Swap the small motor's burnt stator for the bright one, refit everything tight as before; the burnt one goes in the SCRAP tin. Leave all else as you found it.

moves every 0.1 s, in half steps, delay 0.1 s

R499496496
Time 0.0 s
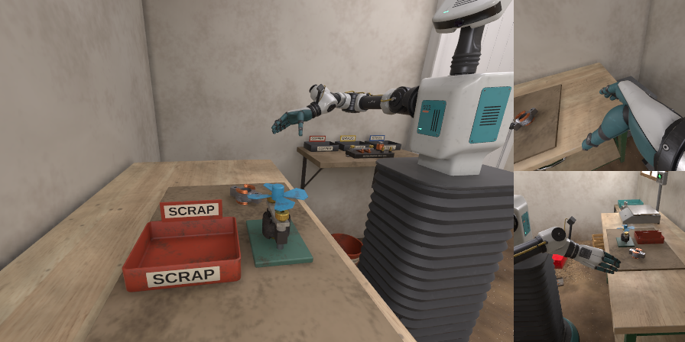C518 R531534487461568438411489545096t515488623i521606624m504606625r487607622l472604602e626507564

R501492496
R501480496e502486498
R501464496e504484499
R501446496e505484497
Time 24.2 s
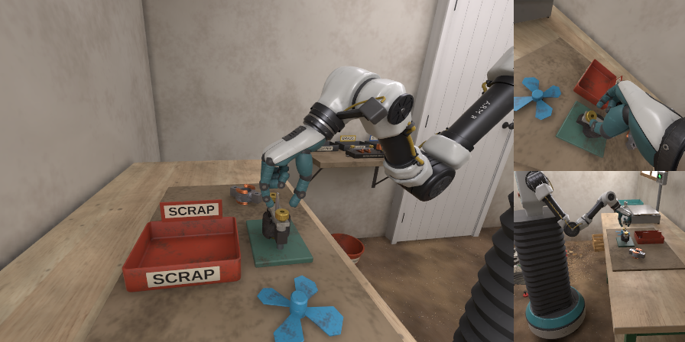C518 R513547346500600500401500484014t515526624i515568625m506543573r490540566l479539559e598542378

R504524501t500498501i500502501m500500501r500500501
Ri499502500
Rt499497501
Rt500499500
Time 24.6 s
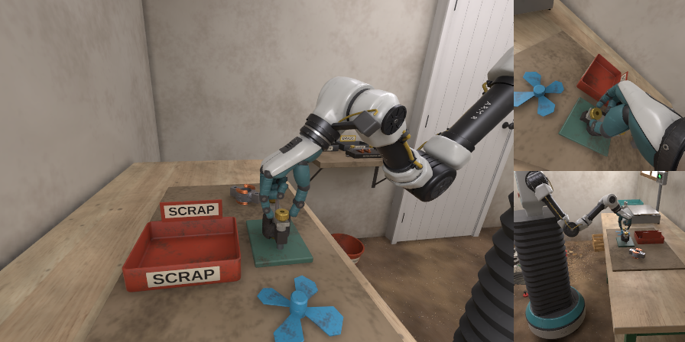C518 R513551346500600500401500484017t515524625i515570625m506543574r490540566l479539559e599543379

hold
R501498506
R500498520
R507498528
R520498524
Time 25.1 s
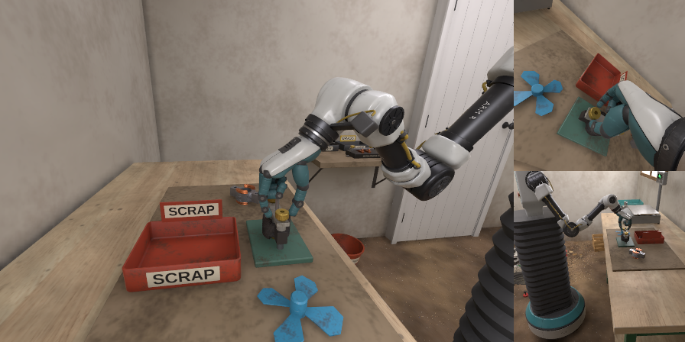C518 R512551348500600500401500484017t515524624i515570625m506543574r490540566l479539559e599543383

R526498503
R519496477
R510496457
R507498450
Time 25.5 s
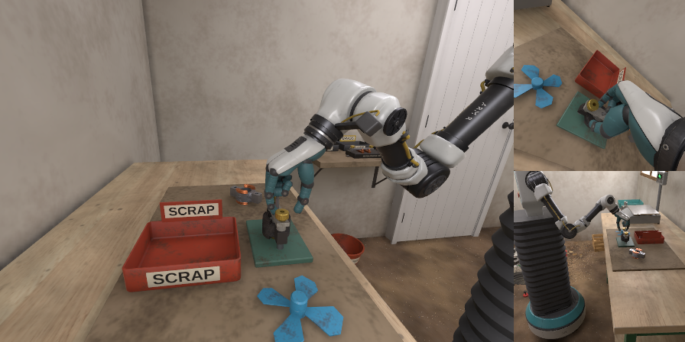C518 R516551348500600500401500485019t515524624i514573626m506543574r490540566l479539559e601544381

R494498454i502494500
R467498471i502492499
R456494496i501497500
R471496525
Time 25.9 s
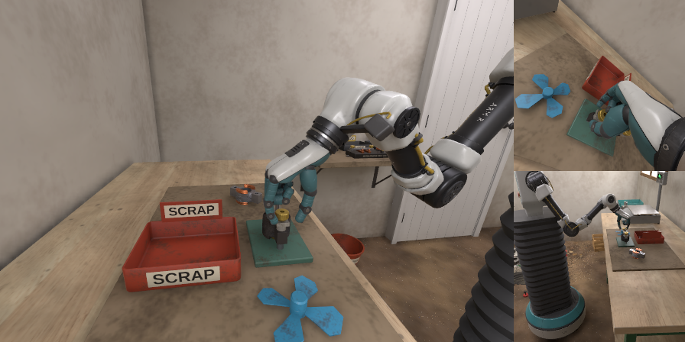C518 R512551341500600500401500484017t515524624i516569625m506543574r490540566l479539559e598542373

R490496541i499501500
R495496548t496502500
R510496545t493505500
R535498531t492510499
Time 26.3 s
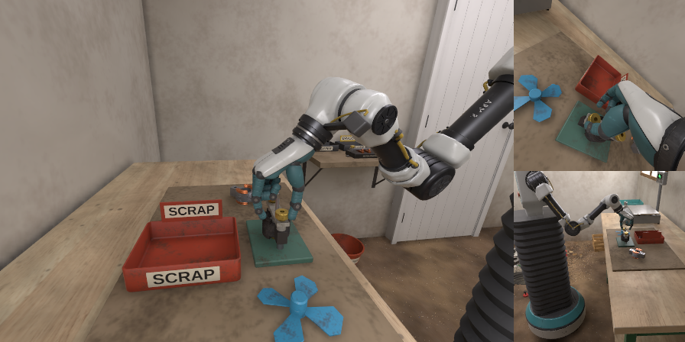C518 R509551348500600500401500484025t520516625i515570625m506543574r490540566l479539559e597541382

R548498503t496506499
R533496474t499501499
R517494454t500499500
R510496449t501499500
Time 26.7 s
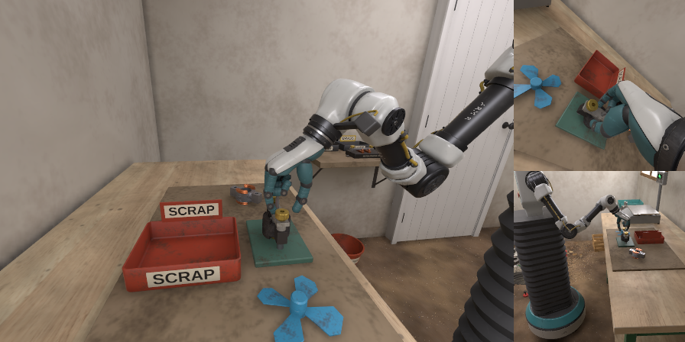C518 R516551349500600500401500485018t514525624i514572626m506543574r490540566l479539559e601544381

R494498456
R466498473i502492499
R456496498i500497500
R471496523i500499500
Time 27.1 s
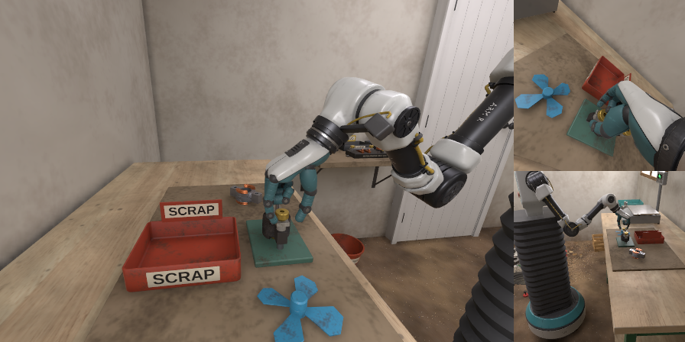C518 R512551341500600500401500484017t515524624i515569625m506543574r490540566l479539559e598542373

R490498541i500501500
R495496548
R510496545t493504500
R535496531t492509499
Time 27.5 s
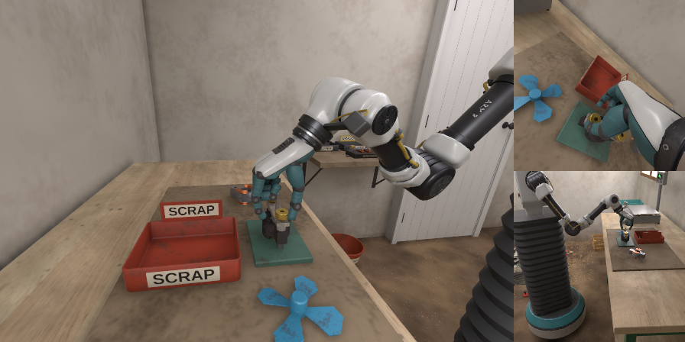C518 R509551348500600500401500484025t520516625i515570625m506543574r490540566l479539559e597541382

R548498505t495507499
R533496474t499502499
R517496454t501500500
R510496449i500499500
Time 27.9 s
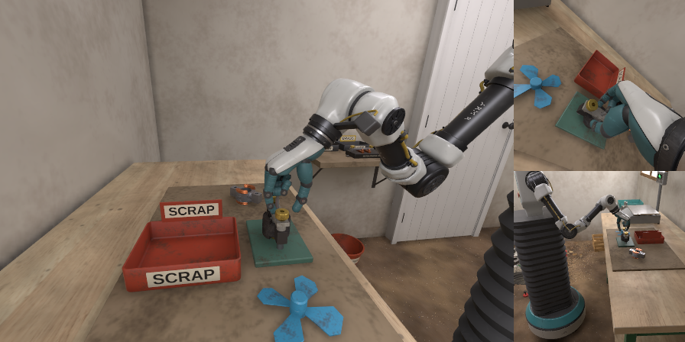C518 R516551349500600500401500485018t514525624i515573625m506543574r490540566l479539559e601544380

R494498456i501494500
R466498473t500499500i501492499
R456496498i500497500
R471496525i499500500
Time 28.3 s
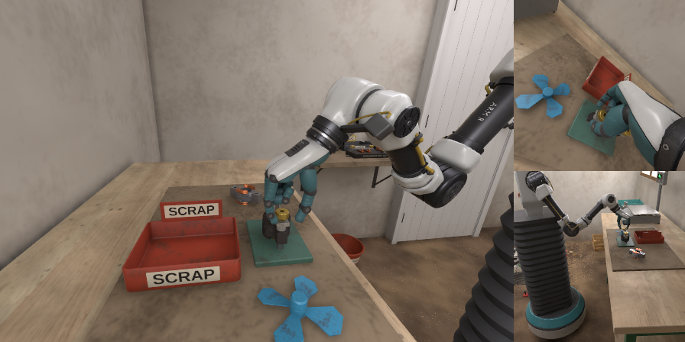C518 R512551341500600500401500484017t515524624i515569625m506543574r490540566l479539559e598542373

R490496541i500501500
R495496548
R510496545t493505500
R535496529t493510499
